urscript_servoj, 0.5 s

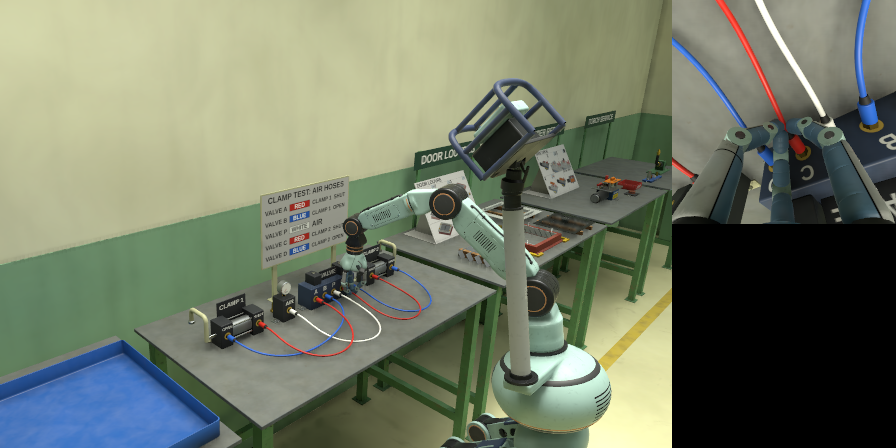R joints -15 36 73 -4 58 -14, 567 149 47, 3 0 -100, 86 50 3, 0, tips 0 -8 147, 9 6 147, -5 -2 140. Torso joints 162. Base. Camera -666 1526 932, 66 -68 -32, -71 -70 3
servoj([-0.2539, 0.6275, 1.2772, -0.0622, 1.0205, -0.2455])
rq_move(254)
set_thumb([0.000, -0.008, 0.147])
set_index([0.009, 0.006, 0.147])
set_middle([-0.005, -0.002, 0.140])
set_torso([0.162])
set_base([0.000, 0.000, 0.0000])

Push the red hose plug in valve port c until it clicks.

servoj([-0.2508, 0.6356, 1.2597, -0.0628, 1.0207, -0.2461])
rq_move(217)
set_thumb([0.000, 0.017, 0.130])
set_index([-0.021, -0.012, 0.122])
set_middle([0.013, -0.007, 0.129])
set_base([0.000, 0.000, 0.0001])
